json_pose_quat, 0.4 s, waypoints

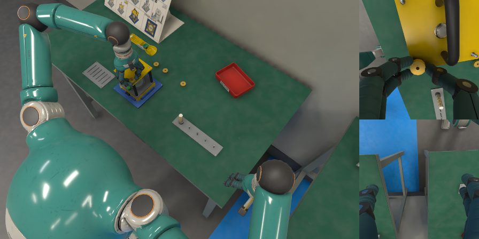R 322 -427 203, 1 1 -100, 0 100 1, 126, tips 0 -75 146, 12 74 147, -12 74 147. L 420 164 153, -1 -1 -100, 96 -27 0, 18, tips 0 18 145, 12 -17 146, -12 -17 147. Base. Camera 97 -376 968, 33 31 -89, 65 -76 -2
{"right": {"position": [0.322, -0.427, 0.203], "rotation": [0.004, 0.001, 1.000, 0.004], "gripper": 0.126, "thumb": [0.000, -0.075, 0.146], "index": [0.012, 0.074, 0.147], "middle": [-0.012, 0.074, 0.147]}, "left": {"position": [0.420, 0.164, 0.153], "rotation": [0.001, 0.796, 0.605, -0.004], "gripper": 0.018, "thumb": [0.000, 0.018, 0.145], "index": [0.012, -0.017, 0.146], "middle": [-0.012, -0.017, 0.147]}, "base": [0.000, 0.000, 0.000]}

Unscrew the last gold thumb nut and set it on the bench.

{"left": {"position": [0.418, 0.163, 0.153], "rotation": [-0.001, 0.974, 0.227, -0.003], "gripper": 0.020, "thumb": [0.000, 0.019, 0.145], "index": [0.012, -0.019, 0.146], "middle": [-0.012, -0.019, 0.146]}}
